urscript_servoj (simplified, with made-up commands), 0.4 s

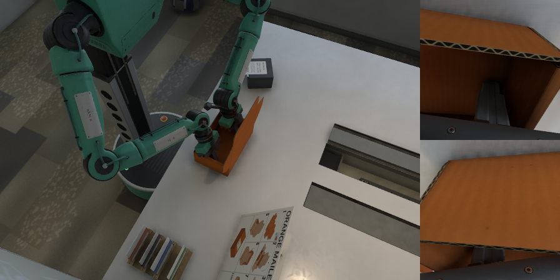R joints 39 37 -77 104 14 -82 67, 543 -190 23, 48 -21 -85, -1 97 -24, 0. L joints 71 10 -113 86 58 -67 90, 535 -11 17, 21 7 -98, 0 100 7, 0. Torso joints 866. Base. Camera 843 -704 1218, -27 43 -86, 87 49 -3
right: servoj([0.6749, 0.6421, -1.3437, 1.8238, 0.2472, -1.4374, 1.1660])
right: rq_move(255)
left: servoj([1.2439, 0.1713, -1.9779, 1.5095, 1.0097, -1.1740, 1.5699])
left: rq_move(255)
set_torso([0.866])
set_base([0.000, 0.000, 0.0000])

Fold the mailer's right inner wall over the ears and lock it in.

right: servoj([0.6605, 0.6498, -1.3778, 1.8158, 0.0891, -1.3637, 1.2233])
left: servoj([1.2284, 0.1556, -1.9872, 1.4757, 1.0090, -1.1714, 1.5600])
left: rq_move(254)
set_torso([0.863])
set_base([0.000, 0.000, 0.0002])
